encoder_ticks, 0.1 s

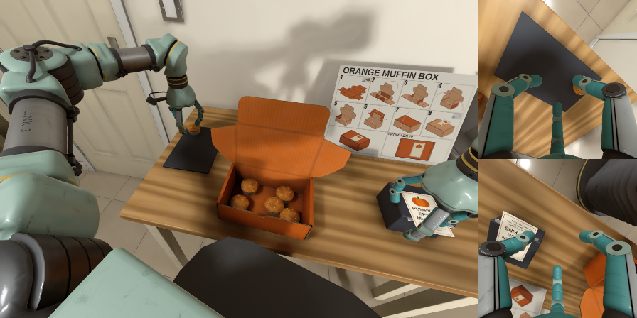R joints 112 43 -106 114 -107 99 113, 446 -197 140, 1 0 -100, -26 96 0, 80, tips 0 -48 146, 41 24 147, -41 24 147. L joints 111 59 -117 78 -111 100 69, 524 474 104, 1 3 -100, 12 99 3, 57, tips 0 36 146, 32 -18 146, -31 -18 147. Torso joints 280. Base. Head 28 45. Camera 97 39 517, 62 33 -71, 46 -89 0
3325,2537,839,3351,832,3174,3330,80,0,-48,146,41,24,147,-41,24,147,3309,2717,718,2940,788,3190,2832,57,0,36,146,32,-18,146,-31,-18,147,280,0,0,2048,2362,2563

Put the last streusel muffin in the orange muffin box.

3325,2538,839,3351,832,3175,3331,80,0,-48,146,41,24,147,-42,24,147,3236,2646,752,2743,819,3131,2818,57,0,36,146,32,-18,146,-32,-18,147,280,0,0,2048,2362,2563
